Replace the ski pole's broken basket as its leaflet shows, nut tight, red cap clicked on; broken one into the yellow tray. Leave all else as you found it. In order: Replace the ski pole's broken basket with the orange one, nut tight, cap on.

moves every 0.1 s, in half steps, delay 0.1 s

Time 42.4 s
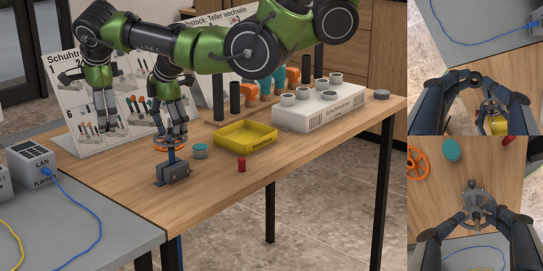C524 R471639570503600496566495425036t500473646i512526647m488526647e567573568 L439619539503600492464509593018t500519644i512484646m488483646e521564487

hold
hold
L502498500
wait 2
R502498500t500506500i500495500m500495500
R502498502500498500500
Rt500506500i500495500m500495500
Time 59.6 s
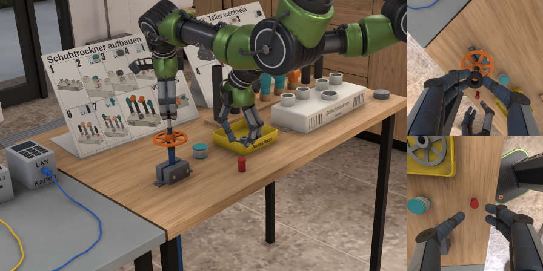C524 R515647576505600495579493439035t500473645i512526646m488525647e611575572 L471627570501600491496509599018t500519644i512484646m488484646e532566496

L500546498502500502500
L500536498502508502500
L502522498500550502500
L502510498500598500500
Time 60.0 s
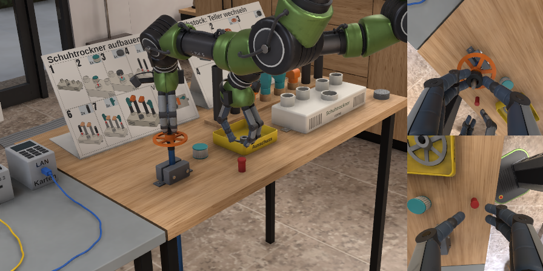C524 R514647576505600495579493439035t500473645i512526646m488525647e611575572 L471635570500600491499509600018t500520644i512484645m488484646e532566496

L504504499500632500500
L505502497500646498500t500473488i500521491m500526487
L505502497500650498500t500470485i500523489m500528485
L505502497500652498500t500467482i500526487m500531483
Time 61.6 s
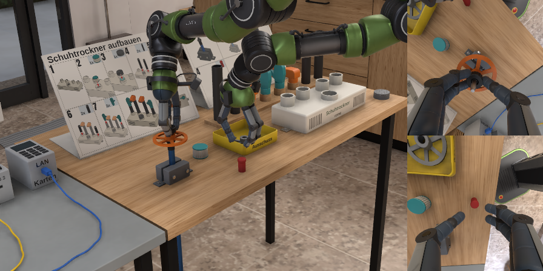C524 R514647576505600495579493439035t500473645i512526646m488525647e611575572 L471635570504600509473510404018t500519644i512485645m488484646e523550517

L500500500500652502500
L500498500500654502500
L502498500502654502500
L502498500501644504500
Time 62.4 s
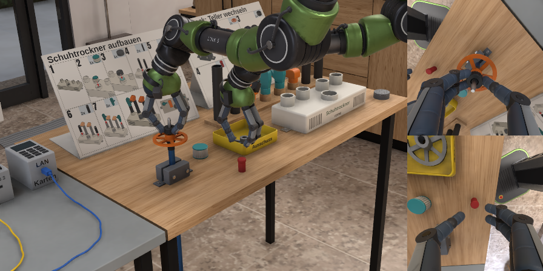C524 R514647576505600495579493439035t500473645i512526646m488525647e611575572 L471635570509600498402509516018t500519644i512485645m488484646e536566500

hold
L502498498502500500500
Lt500469485i500524489m500529485
Lt500475489i500520492m500525488
Lt500487495i500510496m500513495
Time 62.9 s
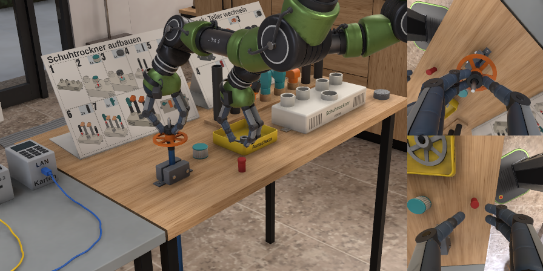C524 R514647576505600495579493439035t500473645i512526646m488525647e611575572 L471635570508600498402508517018t500519644i512485645m488484646e536566500

L502498498500498500500t500499500i500501500m500501500
L502496498t500501500i500499500m500499500
L502498498500496500500t500502500i500498500m500498500
Lt500502500i500497500m500497500
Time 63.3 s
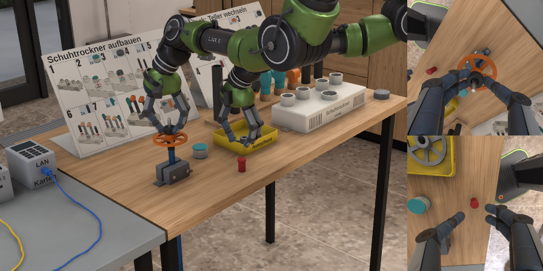C524 R515647576505600495579493439035t500473645i512526646m488525647e611575572 L471635570508600498402508517022t500522645i512483646m488482646e536566500

L502498498500496500500t500504500i500493500m500493500
L500498498500470500500t500506500i500492500m500493500
L500498498500424498500t500504500
L500498498500382500500t500501500
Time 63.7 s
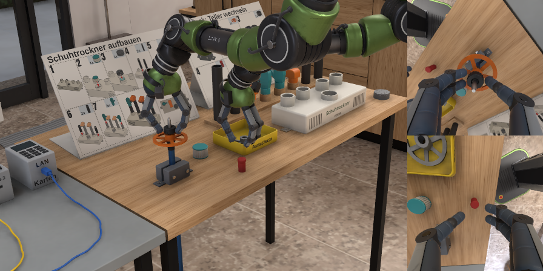C524 R514647576505600495579493439035t500473645i512526646m488525647e611575572 L471635570509600499401509506034t500527645i512476646m488476646e536566500

L500498498500360500500t500499501i500499501
L501498496500352502500
L501496496500350502500
L503496496498350502500
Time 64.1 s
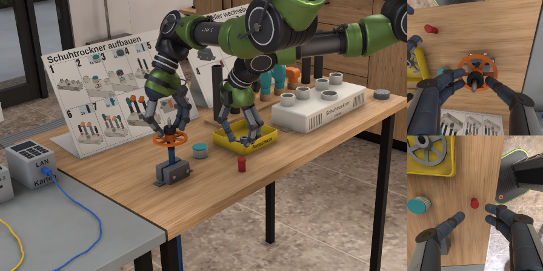C524 R514647576505600495579493439035t500473645i512526646m488525647e611575572 L471636570507600507427510432036t500527646i512474647m488474646e531560509

L503496494498350500500
L503496494498350498500
L505496495500350498500
L505496497500350498500
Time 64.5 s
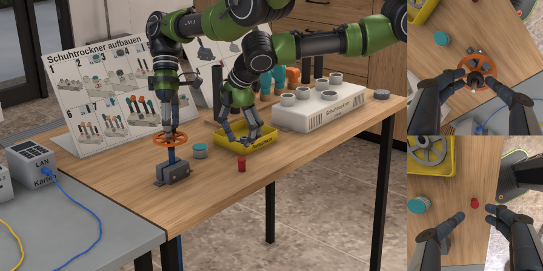C524 R514647576505600495579493439035t500473645i512526646m488525647e611575572 L471635570499600509507510401035t500527646i512474647m488474646e522549517

L506498497500350498500
L504498499500350498500
L504498499500350498500
L504496499502350498500
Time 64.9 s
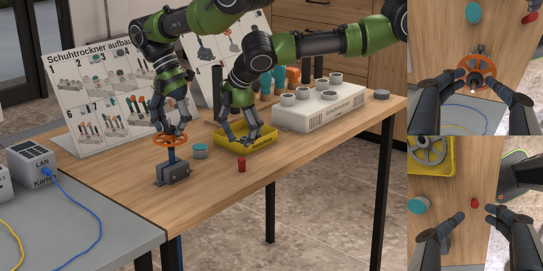C524 R514647576505600495579493439035t500473645i512526646m488525647e611575572 L472635570491600505581510443035t500527646i512474647m488474646e516544519

L504498499504350499500
L504498501504350499500
L502498500504350499500
L502498502504348499500
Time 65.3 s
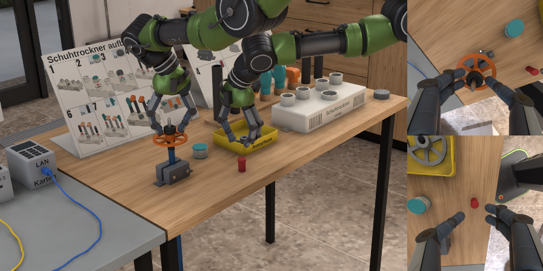C524 R514647576505600495579493439035t500473645i512526646m488525647e611575572 L472635570491600496596510527035t500527646i512474647m488474646e518552510

L500498502504348501500
L500498502504348501500
L500498502504350503500
L500498502504376503500
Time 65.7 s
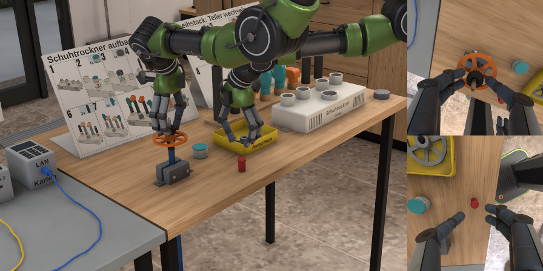C524 R514647576505600495579493439035t500473645i512526646m488525647e611575572 L472635570497599490539510592035t500527646i512474647m488474646e526562501

L500498502504424503500
hold
L500498500
L500498500502498502500
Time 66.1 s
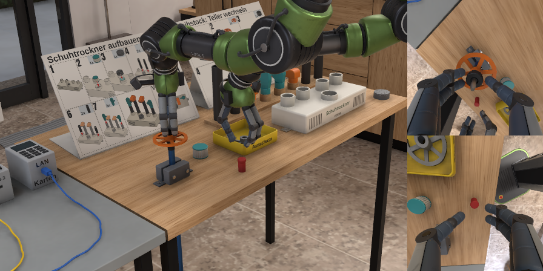C524 R515647576505600495579493439035t500473645i512526646m488525647e611575572 L471635571501600491496509599035t500527646i512474647m488474646e532565497

hold
L502498498
hold
Lt500495500i500505500m500504500
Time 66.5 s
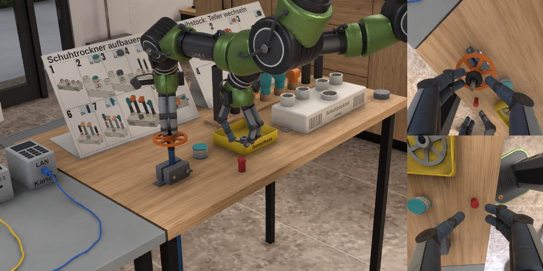C524 R514647576505600495579493439035t500473645i512526646m488525647e611575572 L471635571500600492495508600035t500527646i512474647m488474646e532566497

hold
L500500498500498500500t500495500i500506500m500504500
Lt500494500i500506500m500504500
L500500498500500500500t500495500i500506500m500504500
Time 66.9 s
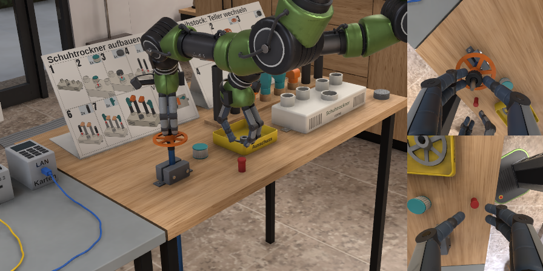C524 R514647576505600495579493439035t500473645i512526646m488525647e611575572 L471635571500600491495509599026t500521646i512479647m488478646e532566496

L503498496500502500500t500499500i500501500m500504501
Lt500498499i500502499m500500501
Lt500484493i500513495m500510496
Lt500470485i500524490m500521491
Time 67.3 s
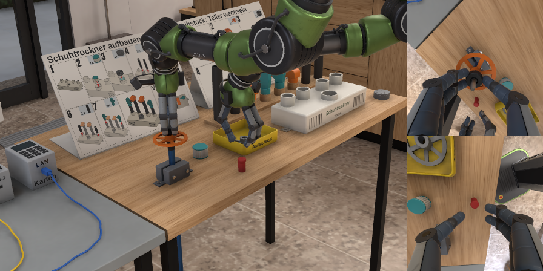C524 R514647576505600495579493439035t500473645i512526646m488525647e611575572 L471635571500600491495509600022t500520646i512481647m488480647e532566496

Lt500462477i500531485m500528486
L502498498500508500500
L503498496500550500500i500531485
L503498494498598500500t500465479
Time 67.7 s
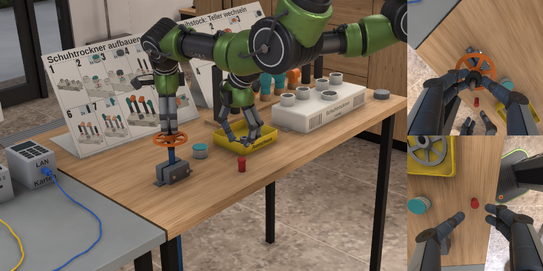C524 R514647576505600495579493439035t500473645i512526646m488525647e611575572 L471635571500600491498509600018t500517644i512482647m488483646e532566497

L503498494500632500500
L503498494500646500500
L503498494500652498500
L503498494500652498500
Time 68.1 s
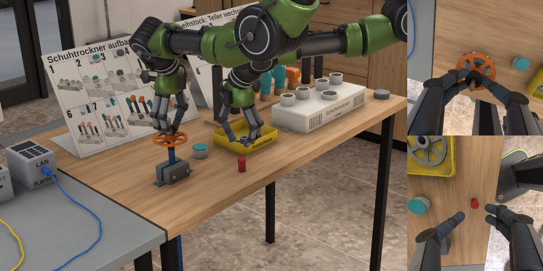C524 R515647576505600495579493439035t500473645i512526646m488525647e611575572 L472636570493599493566510574018t500517644i512482646m488483646e526561501

L501498494500652498500
L501496494498652498500
L499496496498652498500
L499496496496652497500
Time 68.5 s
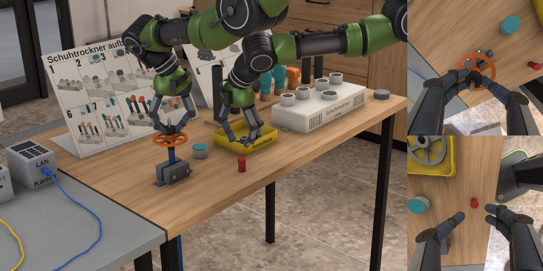C524 R515647576505600495579493439035t500473645i512526646m488525647e611575572 L472636570490599501599510495018t500517644i512482646m488483646e518552510

L499496496498654498500
L498496498498654500500
L498496498498654500500
L498496498498652502500
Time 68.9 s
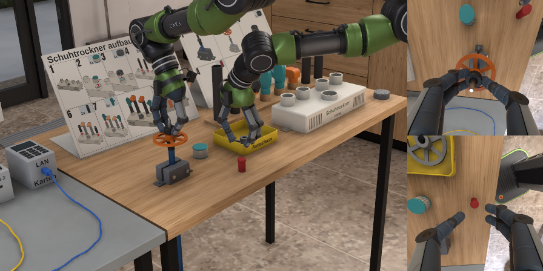C524 R514647576505600495579493439035t500473645i512526646m488525647e610575572 L472636569495600508558510419018t500517644i512482646m488483646e516544519

L498496500498652502500
L500496500498652502500
L500496502498652502500
L500496502499654504500
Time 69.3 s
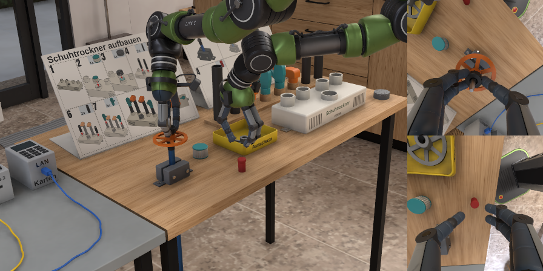C524 R514647576505600495579493439035t500473645i512526646m488525647e611575572 L471636569504600509473510404018t500517644i512482646m488483646e523551517

L502496502499654504500
L502496502499654504500i500532484m500526488
L504496501500652502500
L504496501500644502500
